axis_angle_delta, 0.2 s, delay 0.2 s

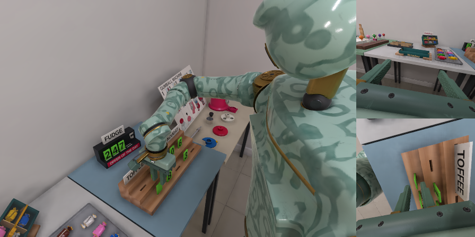R 433 -131 93, 0 0 -100, 92 -38 0, 24. L 277 376 82, 97 -22 -7, -23 -97 -13, 110. Base. Camera 298 301 645, 13 -82 -56, -99 -16 0

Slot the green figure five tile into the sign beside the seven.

right position: 0.2 0.0 -1.9; rotation: 0.34 0.93 -0.09 0.3
left position: 0.0 0.0 0.0
base: 0.0 0.0 0.0
